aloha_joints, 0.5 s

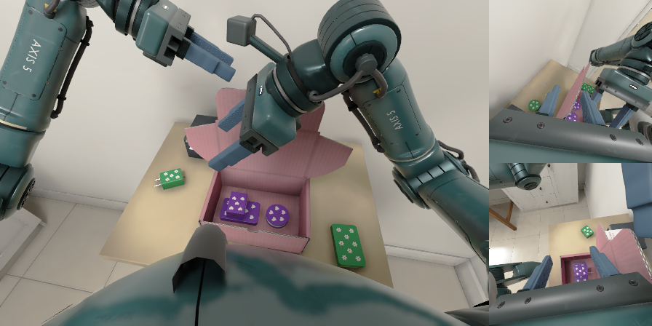R joints 53 25 -36 132 -105 96 6, 355 -12 252, 19 64 -74, 97 -23 4, 71. L joints 66 18 -37 94 -83 86 -22, 458 -29 320, -10 -82 -56, -99 4 12, 40. Torso joints 373. Base. Head -8 50. Camera 106 -10 496, 64 -9 -77, -14 -99 0
[1.151, 0.318, -0.648, 1.636, -1.448, 1.504, -0.392, 0.37, 0.919, 0.441, -0.623, 2.304, -1.841, 1.672, 0.097, 0.65, 0.373, 0.000, 0.000, 0.000, -0.140, 0.871]

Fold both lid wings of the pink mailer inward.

[1.215, 0.051, -0.779, 1.330, -1.497, 1.464, -0.496, 0.37, 1.109, 0.742, -0.451, 2.231, -1.409, 1.714, 0.011, 0.65, 0.373, 0.000, 0.000, 0.000, -0.139, 0.871]
